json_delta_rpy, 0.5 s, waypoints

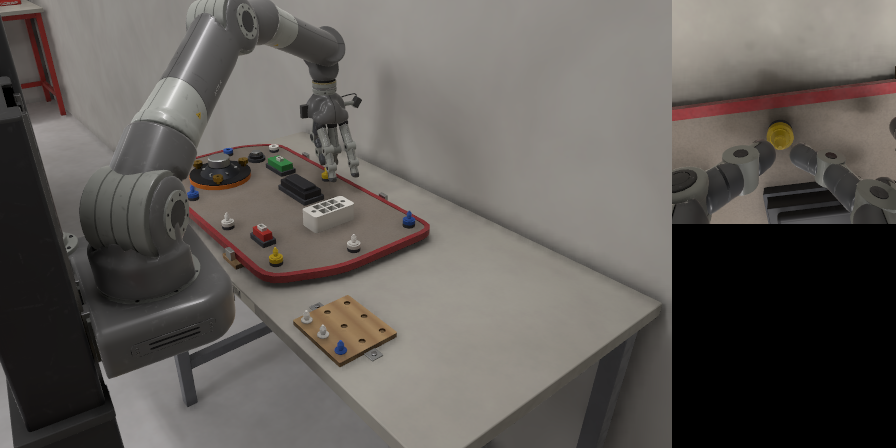R 612 449 943, -1 -2 -100, -6 -100 2, 11, tips 0 -19 175, 30 96 176, 0 15 177, -30 94 176. Base. Camera -52 -757 1516, 43 76 -48, 86 -50 -2

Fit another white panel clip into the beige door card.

{"arm": {"position": {"x": -44.1, "y": -76.9, "z": 30.6}, "rotation": {"roll": -0.8, "pitch": 1.5, "yaw": -4.5}, "grip": 0.22, "thumb": {"thumb_x": 0.0, "thumb_y": -10.0, "thumb_z": 1.0}, "index": {"index_x": 0.0, "index_y": 26.9, "index_z": -18.3}, "middle": {"middle_x": 0.0, "middle_y": 11.9, "middle_z": 0.4}, "ring": {"ring_x": 0.0, "ring_y": 29.2, "ring_z": -18.1}}}
